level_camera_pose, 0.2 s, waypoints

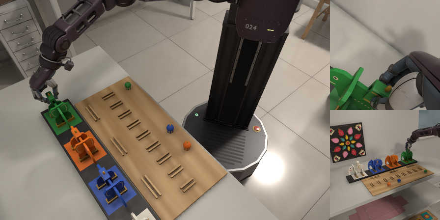R -382 627 544, 6 100 -6, -82 1 -57, 13, tips 14 23 105, 20 49 106, 5 50 105, -8 36 47, -18 35 42. Base. Camera 1536, -1 79 62, 100 1 0
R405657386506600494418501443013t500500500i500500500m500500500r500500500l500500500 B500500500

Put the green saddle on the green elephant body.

R405659386506600494418501443000t501512497i499493498m500496499r500499501l501499501
